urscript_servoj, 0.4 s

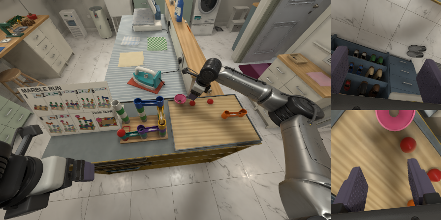R joints 73 53 -70 99 79 -86 -2, 566 -298 188, 18 12 -98, 71 -70 4, 56. L joints 108 55 -79 141 117 -98 89, 299 205 339, 0 0 -100, 0 -100 0, 94. Torso joints 399. Base. Head -18 57. Camera 226 -21 654, 51 -17 -84, -31 -95 0
servoj([1.2799, 0.9328, -1.2186, 1.7311, 1.3828, -1.4995, -0.0417]) # right
rq_move(102) # right
servoj([1.8778, 0.9674, -1.3752, 2.4676, 2.0342, -1.7041, 1.5496]) # left
rq_move(0) # left
set_torso([0.399])
set_base([0.000, 0.000, 0.0000])
set_head([-0.3126, 1.0032])

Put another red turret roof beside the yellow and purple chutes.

servoj([1.1640, 1.0550, -1.2347, 1.6826, 1.3694, -1.2895, -0.0194]) # right
servoj([1.8797, 0.9673, -1.3743, 2.4660, 2.0367, -1.7063, 1.5487]) # left
set_torso([0.398])
set_base([0.000, 0.000, -0.0001])
